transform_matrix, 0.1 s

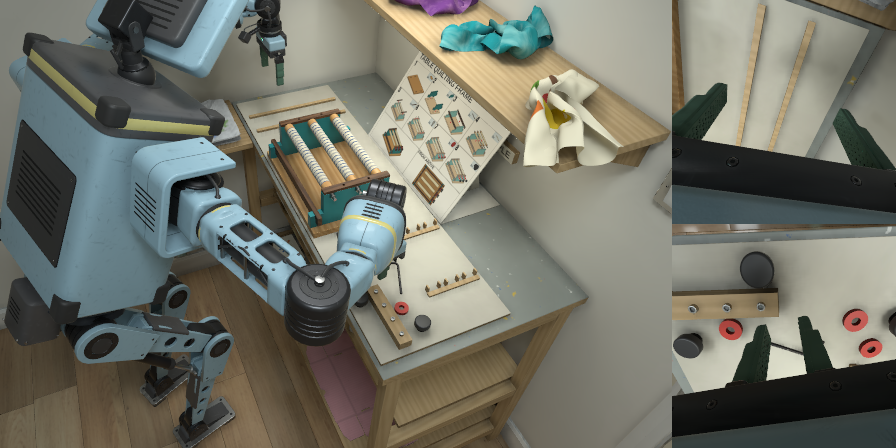R 356 -473 83, 0 0 -100, 15 99 0, 30. L 624 216 171, 0 0 -100, 29 96 0, 110. Base. Camera -256 -940 992, 50 49 -71, 72 -69 3
right matrix: -0.988 0.152 0.002 0.356 0.152 0.988 -0.001 -0.473 -0.002 0.000 -1.000 0.083; gripper: 0.030
left matrix: -0.956 0.295 0.001 0.624 0.295 0.956 -0.001 0.216 -0.001 -0.001 -1.000 0.171; gripper: 0.110
base: 0.000 0.000 0.000

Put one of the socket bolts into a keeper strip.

right matrix: -0.991 0.134 -0.003 0.339 0.134 0.991 -0.008 -0.493 0.001 -0.008 -1.000 0.071
left matrix: -0.956 0.295 0.000 0.624 0.295 0.956 -0.001 0.216 -0.001 0.000 -1.000 0.171
